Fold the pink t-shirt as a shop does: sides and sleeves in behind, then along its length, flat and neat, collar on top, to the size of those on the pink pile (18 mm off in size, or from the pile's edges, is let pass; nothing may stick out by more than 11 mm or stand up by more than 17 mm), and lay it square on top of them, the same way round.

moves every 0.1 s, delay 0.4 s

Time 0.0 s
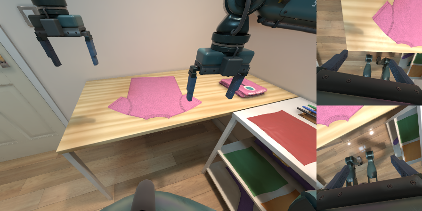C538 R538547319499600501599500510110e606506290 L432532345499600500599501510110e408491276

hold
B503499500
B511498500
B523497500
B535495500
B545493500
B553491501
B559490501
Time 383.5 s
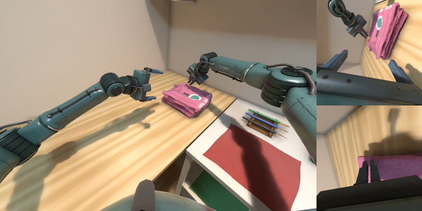C538 R551583414486582555560551439010e582535313 L500564369566537565474593474110e406567290

R500483486497498502500
R500483485497498502515
R500483484497498501500
R500483483497499501515
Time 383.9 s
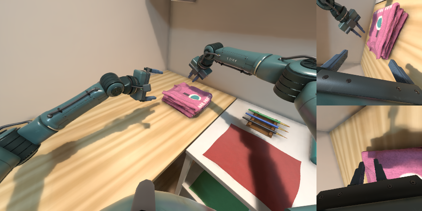C538 R550574410483583553560551439025e587529311 L500564369566537565474593474110e406567290

R500484482497499502500
R501485481497498502516
R501486480497498502500
R501487479497499501515
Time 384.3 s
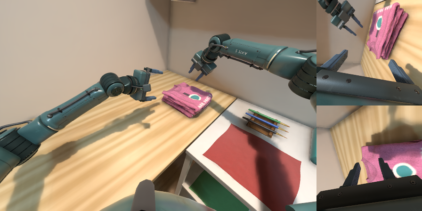C538 R551566403480585549561550439049e592525308 L500564369566537565474593474110e406567290

R501487478497499501500
R500487477497498502514
R501488477497498502500
R501490477497498501511
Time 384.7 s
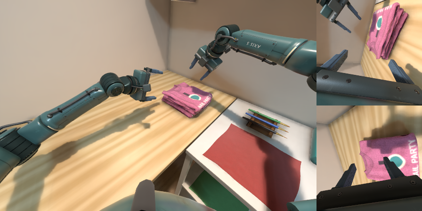C538 R551560395477586545561549438074e597522304 L500564369566537565474593474110e406567290

R501492478498499501500e512494488
R500494480498499501506
R501495483498499501500
R501497487498499501500
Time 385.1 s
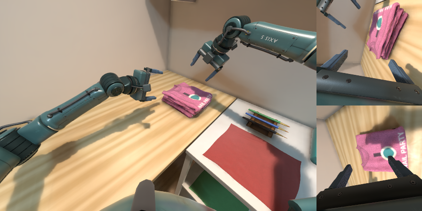C538 R551554385474587542562548437096e603520299 L500564369566537565474593474110e406567290

R500498493
hold
hold
hold
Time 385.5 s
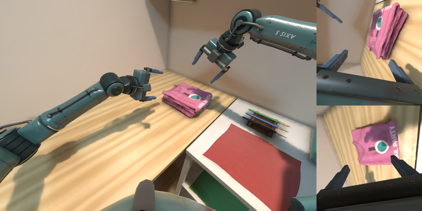C538 R552551377473588539562547437110e608519295 L500564369566537565474593474110e406567290

R499501504501499499494
R497501509502498497483
R496502513504496495500
R495503516505495495482
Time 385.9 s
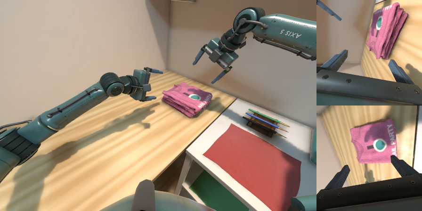C538 R552550375472588538562547437110e609518294 L500564369566537565474593474110e406567290

R495506519505495494500
R494508521505495493480
R494510523506494493500
R495511524506494493480
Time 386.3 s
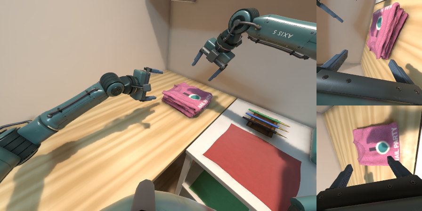C538 R550551379475588540567546442089e607518296 L500564369566537565474593474110e406567290

R496513524506494492500
R495514524506494493481
R494515524506494493500
R495516524507495493481
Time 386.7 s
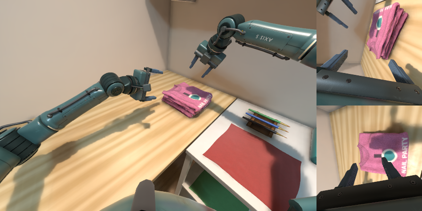C538 R548555388480587545576543451060e601519301 L500564369566537565474593474110e406567290

R495517524507494493500
R495517525506494493481
R495518526506494493500
R495518526506495493494
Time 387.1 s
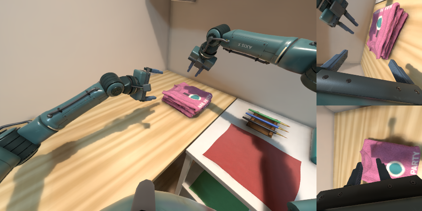C538 R546561399485584551584538462032e593522306 L500564369566537565474593474110e406567290

R496520526505496495500
R495522526504497497494
R496524525503498498500
R497522523502498499500
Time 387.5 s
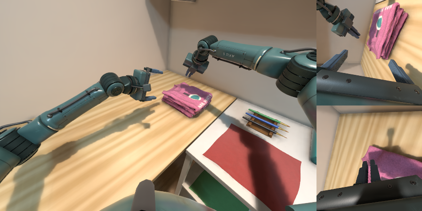C538 R543569410488581558590533473006e585526311 L500564369566537565474593474110e406567290

R498518519502499499500
R498514514502499499500
R499508507
hold
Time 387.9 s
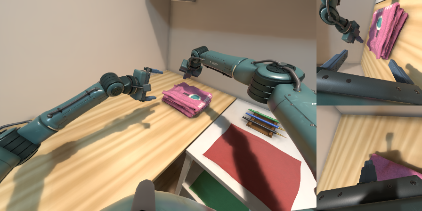C538 R542579421490579561593529478000e573534315 L500564369566537565474593474110e406567290

hold
hold
hold
R500501501
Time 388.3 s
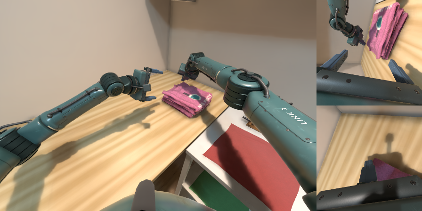C538 R541584425489578562593529480000e559540317 L500564369566537565474593474110e406567290

R500503501
R500504500
R500503500
R500503500
R499504500
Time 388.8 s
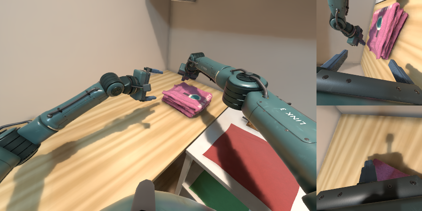C538 R541584425489577562593529480000e558540317 L500564369566537565474593474110e406567290

R500503500
R500503500
R500503500
R500504500
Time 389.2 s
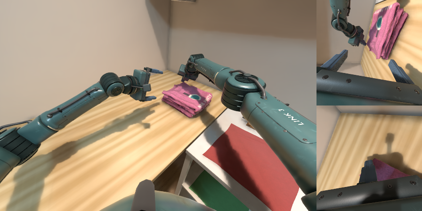C538 R541586426489578562593529480000e558541317 L500564369566537565474593474110e406567290

R500503500
R500503500
R500503500
R500504500
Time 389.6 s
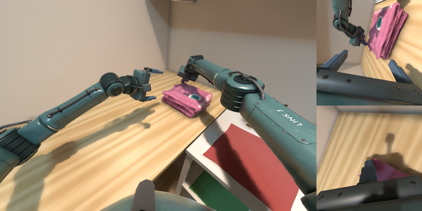C538 R541587426489578562593529480000e558542317 L500564369566537565474593474110e406567290

R500504500
R500503500
R500503500501501500500
R500503500
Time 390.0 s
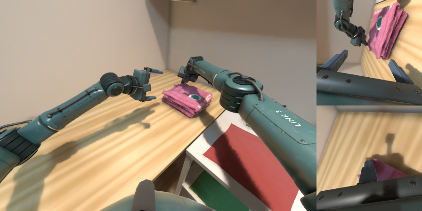C538 R541588426489578562593529480000e557543317 L500564369566537565474593474110e406567290

R501504500500500500500
R500504500
R500504500
R500504500
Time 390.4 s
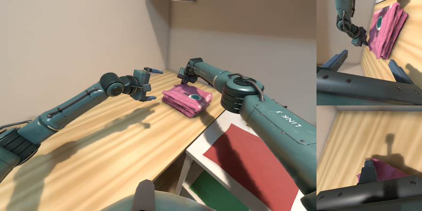C538 R541590426490577563593529479000e558544317 L500564369566537565474593474110e406567290

R500500500
hold
hold
hold
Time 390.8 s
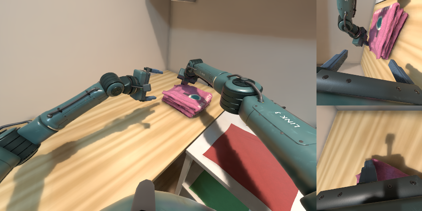C538 R541591426490577563593529479000e558544317 L500564369566537565474593474110e406567290

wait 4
R500501500
hold
R500502499
hold
R499501499
R499501498
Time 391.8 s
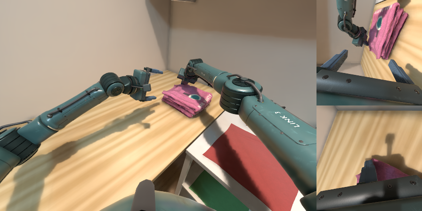C538 R541591426490577563593529479000e558544317 L500564369566537565474593474110e406567290

R499502497
R499502497
R498502497
R498502497
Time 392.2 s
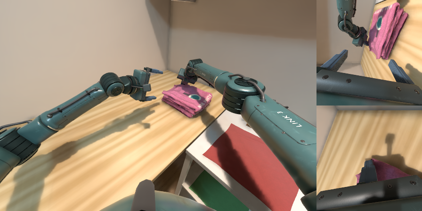C538 R541591425490577563593529479000e559544317 L500564369566537565474593474110e406567290

R497502497
R497502497
R498501497
R498502497
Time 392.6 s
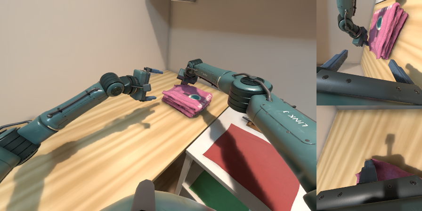C538 R540591424490577563593529479000e563543317 L500564369566537565474593474110e406567290

R498502497
R498501497
R498502497
R498502497
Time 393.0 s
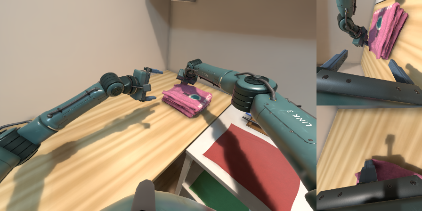C538 R540591423490577563593529479000e565542317 L500564369566537565474593474110e406567290

R497501497
hold
R499502499
hold
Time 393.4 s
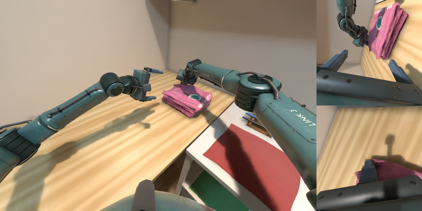C538 R539591422490577563593529479000e567542316 L500564369566537565474593474110e406567290

hold
R500497500
R500493500
R500488500
R500484500499500501500
R500481500
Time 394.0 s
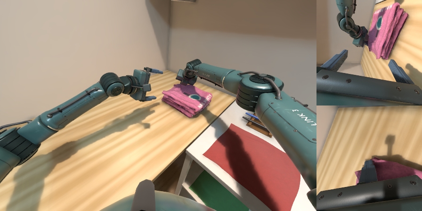C538 R539591422490577563593529479000e568541316 L500564369566537565474593474110e406567290

R500480498499500500510
R502479494498501501508
R503478491498502501510
R503479488498502501500
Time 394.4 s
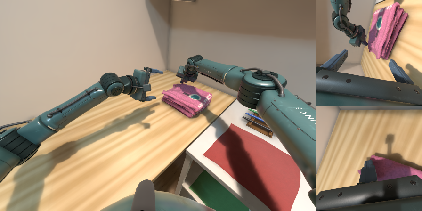C538 R539585422489578562593530479000e568539316 L500564369566537565474593474110e406567290

R503481485498502502510
R503482484497503503500
R503484484496503504512
R503485484495504505500
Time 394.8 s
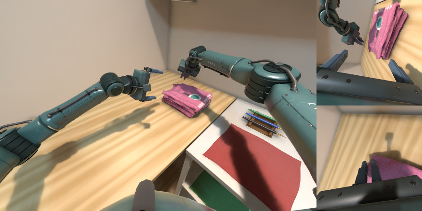C538 R539576419490579561593530477011e571534316 L500564369566537565474593474110e406567290

R505486484495505506513
R504486483495505506500
R504486482495505506514
R505487481495505506500
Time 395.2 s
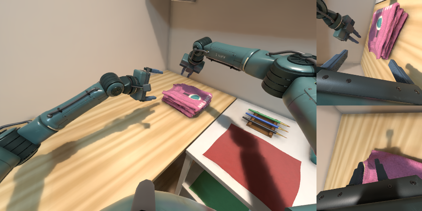C538 R541568412488581557590533472032e579528313 L500564369566537565474593474110e406567290

R505487481495505506514
R505488481495505506500
R506488480495505506514
R506490478495505506500
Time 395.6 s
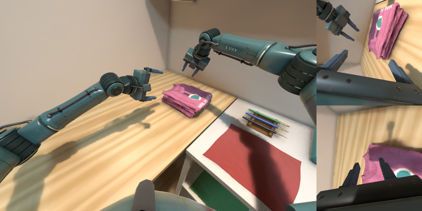C538 R543562404485584552584538462054e585524310 L500564369566537565474593474110e406567290

R506490478495505506514
R506490477494505506500
R507491477494504507512
R507493477495504506500
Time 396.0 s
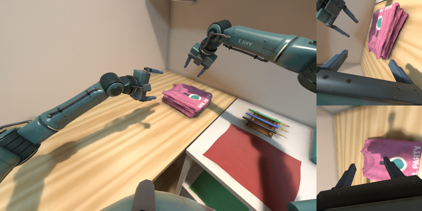C538 R545557396481586548577543453077e592522306 L500564369566537565474593474110e406567290

R507494478496504505509
R506495480496504505500
R505496482496504504505e512497489
R504498485497503503500
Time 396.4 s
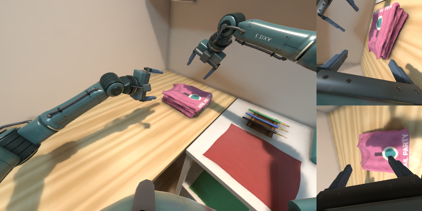C538 R548553386476587542570546445098e600521302 L500564369566537565474593474110e406567290

R503498488498502503500
hold
hold
R500500500
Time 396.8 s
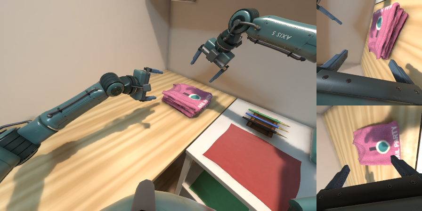C538 R550551378473588539564547439110e607520297 L500564369566537565474593474110e406567290

hold
L500500499
R500498498 L499498495
R500497494 L497496490499500501500
R501495491 L495494484
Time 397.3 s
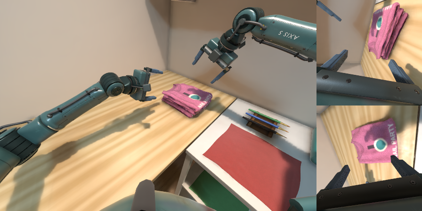C538 R551550375472588538562547437110e609520295 L500564369566537565474593474110e406567290

R501494489 L494492480499500501500
R501492487 L494491478499500501500
R501492486 L494490477499500502500
R501492486 L494491476
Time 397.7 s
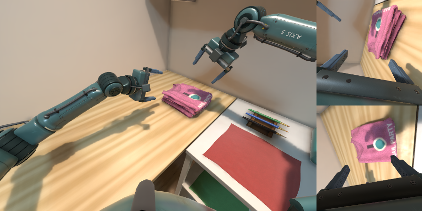C538 R551550373472588538562547437110e610520294 L499563366566538565473593473110e405567290

R501493487 L493491476498501501500
R501493487 L493491476498501501500
R500492486 L494490476499500502500
R501492486 L494491475499500502500
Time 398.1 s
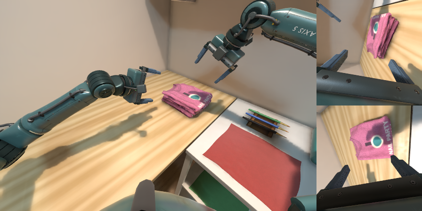C538 R552547369472588538562547437110e612519291 L497560357565540565472592472110e400566287

R501492486 L494491475498500502500
R501492487 L493491476
R501492487 L494490477499500501500
R501493487 L494491477498501501500
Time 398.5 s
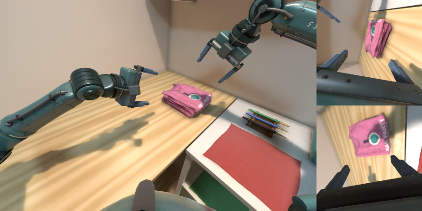C538 R552544363472588538562547437110e615519288 L494556347564542564470591470110e396563284

R501494488 L495492479498501502500
R501495491 L495494483
R500496493 L497495487
R500498496 L498498493
